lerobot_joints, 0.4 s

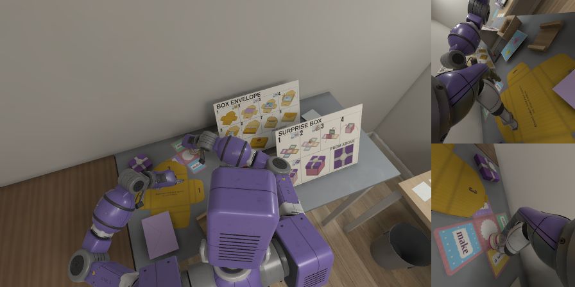R joints 99 23 -70 77 49 -59 -1, 671 -43 33, 26 -23 -94, 66 75 0, 12, tips 15 29 124, 15 66 125, 7 45 63, -10 43 56. L joints 81 49 -43 114 85 -74 -47, 495 114 99, 34 -2 -94, 6 100 0, 72, tips 15 12 123, 15 -106 124, 7 -44 75, -10 -41 66. Torso joints 387. Base. Camera -8 86 1080, 53 -19 -83, -33 -94 0
{"right_j1.pos": 98.6, "right_j2.pos": 22.7, "right_j3.pos": -70.2, "right_j4.pos": 76.9, "right_j5.pos": 49.1, "right_j6.pos": -59.0, "right_j7.pos": -1.0, "right_grip.pos": 12, "right_thumb_x.pos": 15.4, "right_thumb_y.pos": 28.7, "right_thumb_z.pos": 124.0, "right_index_x.pos": 15.1, "right_index_y.pos": 65.8, "right_index_z.pos": 124.8, "right_middle_x.pos": 6.6, "right_middle_y.pos": 44.7, "right_middle_z.pos": 63.1, "right_ring_x.pos": -10.0, "right_ring_y.pos": 43.3, "right_ring_z.pos": 56.0, "left_j1.pos": 81.4, "left_j2.pos": 48.7, "left_j3.pos": -43.1, "left_j4.pos": 114.2, "left_j5.pos": 84.6, "left_j6.pos": -74.0, "left_j7.pos": -47.5, "left_grip.pos": 75, "left_thumb_x.pos": 15.1, "left_thumb_y.pos": 12.3, "left_thumb_z.pos": 123.0, "left_index_x.pos": 15.3, "left_index_y.pos": -105.6, "left_index_z.pos": 123.7, "left_middle_x.pos": 6.6, "left_middle_y.pos": -43.8, "left_middle_z.pos": 74.9, "left_ring_x.pos": -9.9, "left_ring_y.pos": -40.6, "left_ring_z.pos": 66.1, "t1.pos": 387.3, "forward.pos": 0.0, "left.pos": 0.0, "turn_left.pos": 0.0}

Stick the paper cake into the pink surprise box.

{"right_j1.pos": 98.6, "right_j2.pos": 22.7, "right_j3.pos": -70.2, "right_j4.pos": 76.9, "right_j5.pos": 49.1, "right_j6.pos": -59.0, "right_j7.pos": -1.0, "right_grip.pos": 0, "right_thumb_x.pos": 16.0, "right_thumb_y.pos": 41.7, "right_thumb_z.pos": 120.2, "right_index_x.pos": 17.3, "right_index_y.pos": 52.9, "right_index_z.pos": 121.2, "right_middle_x.pos": 6.6, "right_middle_y.pos": 44.7, "right_middle_z.pos": 63.1, "right_ring_x.pos": -10.0, "right_ring_y.pos": 43.4, "right_ring_z.pos": 56.0, "left_j1.pos": 74.6, "left_j2.pos": 48.7, "left_j3.pos": -45.1, "left_j4.pos": 112.8, "left_j5.pos": 80.3, "left_j6.pos": -68.2, "left_j7.pos": -51.6, "left_grip.pos": 75, "left_thumb_x.pos": 15.0, "left_thumb_y.pos": 12.0, "left_thumb_z.pos": 123.1, "left_index_x.pos": 15.6, "left_index_y.pos": -105.6, "left_index_z.pos": 124.2, "left_middle_x.pos": 6.4, "left_middle_y.pos": -43.8, "left_middle_z.pos": 75.1, "left_ring_x.pos": -9.8, "left_ring_y.pos": -40.5, "left_ring_z.pos": 66.6, "t1.pos": 387.2, "forward.pos": 0.0, "left.pos": -0.2, "turn_left.pos": 0.0}
